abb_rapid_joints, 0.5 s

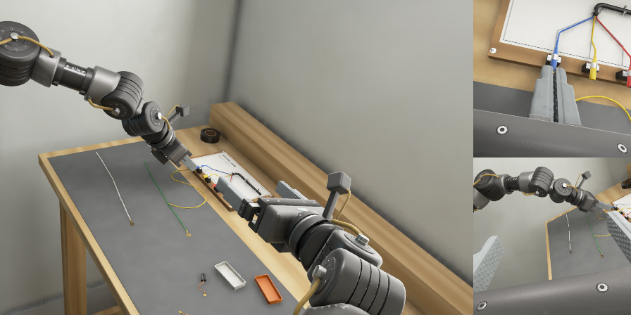R joints 66 47 -30 85 -63 39 -103, 601 -232 295, 17 98 -7, 95 -18 -27, 110. L joints 100 15 -124 62 -35 -7 -44, 811 183 40, 67 -9 -74, -13 -99 0, 1. Torso joints 652. Camera 100 -673 738, 61 60 -51, 75 -65 14
T_ROB_R: MoveAbsJ [66.5,47.3,-30.2,85.0,-62.9,39.1,-102.7], vmax, fine, tool0;
T_ROB_R: g_MoveTo 110.0;
T_ROB_L: MoveAbsJ [99.6,14.7,-123.9,61.7,-35.5,-7.2,-44.2], vmax, fine, tool0;
T_ROB_L: g_MoveTo 1.3;
Set_torso [652.4];

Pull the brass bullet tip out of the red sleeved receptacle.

T_ROB_R: MoveAbsJ [66.5,47.2,-30.2,85.1,-62.9,39.0,-102.7], vmax, fine, tool0;
T_ROB_L: MoveAbsJ [99.7,15.2,-123.9,63.0,-35.0,-8.6,-44.0], vmax, fine, tool0;
T_ROB_L: g_MoveTo 14.3;
